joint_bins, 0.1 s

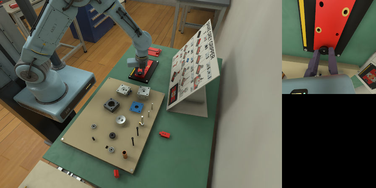R joints -29 38 10 107 -22 41 99, 462 290 18, 0 0 -100, 90 44 0, 24. Torso joints 522. Base. Camera 712 -303 602, -26 58 -77, 92 38 -2

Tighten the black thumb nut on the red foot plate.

122 128 119 128 137 128 150 0 128 128 128 128
